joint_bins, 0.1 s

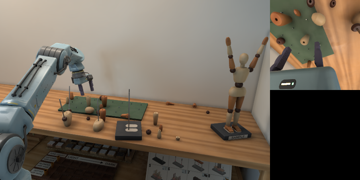R joints -9 63 9 44 -49 96 -87, 736 102 107, -5 -21 -98, -97 24 0, 72. Torso joints 468. Camera -297 -430 541, 91 22 -34, 24 -97 2

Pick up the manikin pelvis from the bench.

134 120 127 137 135 126 146 255 128
